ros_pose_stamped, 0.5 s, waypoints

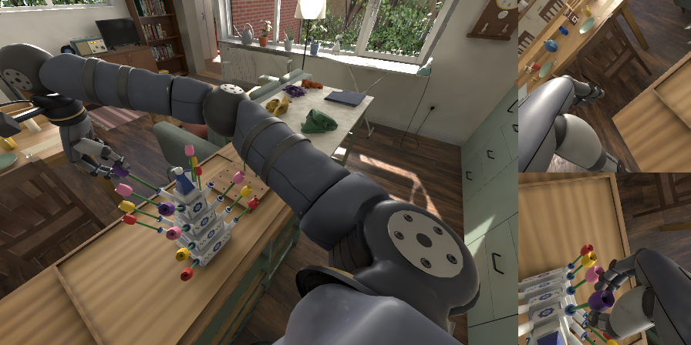R 591 -78 388, -33 -48 -82, 60 56 -57, 23, tips 16 26 124, 24 64 125, 7 64 126, -10 43 56, -22 42 51. L 534 295 454, 0 0 -100, -100 0 0, 96, tips 15 12 123, 21 -106 124, 4 -106 125, -13 -107 122, -28 -104 102. Base. Head -46 43. Camera 108 -59 703, 51 -52 -68, -72 -70 0
right_pose: {position: {x: 0.5906, y: -0.0779, z: 0.3878}, orientation: {x: -0.362, y: -0.881, z: 0.297, w: 0.065}}
right_gripper: {position: 0.0231}
right_thumb: {thumb_x: 0.0156, thumb_y: 0.0259, thumb_z: 0.1245}
right_index: {index_x: 0.0242, index_y: 0.0643, index_z: 0.1249}
right_middle: {middle_x: 0.0067, middle_y: 0.0638, middle_z: 0.1257}
right_ring: {ring_x: -0.0100, ring_y: 0.0434, ring_z: 0.0558}
right_little: {little_x: -0.0218, little_y: 0.0416, little_z: 0.0511}
left_pose: {position: {x: 0.5340, y: 0.2952, z: 0.4540}, orientation: {x: -0.707, y: 0.707, z: 0.000, w: 0.000}}
left_gripper: {position: 0.0960}
left_thumb: {thumb_x: 0.0151, thumb_y: 0.0120, thumb_z: 0.1231}
left_index: {index_x: 0.0211, index_y: -0.1057, index_z: 0.1242}
left_middle: {middle_x: 0.0040, middle_y: -0.1062, middle_z: 0.1253}
left_ring: {ring_x: -0.0125, ring_y: -0.1069, ring_z: 0.1215}
left_little: {little_x: -0.0281, little_y: -0.1044, little_z: 0.1022}
base: {forward: 0.0000, left: 0.0000, turn_left: 0.000}
head: {pan: -0.800, tilt: 0.751}

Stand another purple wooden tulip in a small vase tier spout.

right_pose: {position: {x: 0.5949, y: -0.0722, z: 0.3984}, orientation: {x: -0.362, y: -0.881, z: 0.297, w: 0.065}}
right_gripper: {position: 0.0459}
right_thumb: {thumb_x: 0.0157, thumb_y: 0.0164, thumb_z: 0.1244}
right_index: {index_x: 0.0241, index_y: 0.0772, index_z: 0.1259}
right_middle: {middle_x: 0.0071, middle_y: 0.0775, middle_z: 0.1257}
right_ring: {ring_x: -0.0099, ring_y: 0.0412, ring_z: 0.0620}
right_little: {little_x: -0.0214, little_y: 0.0401, little_z: 0.0558}
left_pose: {position: {x: 0.5340, y: 0.2953, z: 0.4540}, orientation: {x: -0.707, y: 0.707, z: 0.000, w: 0.000}}
base: {forward: 0.0002, left: 0.0000, turn_left: 0.000}
head: {pan: -0.798, tilt: 0.751}
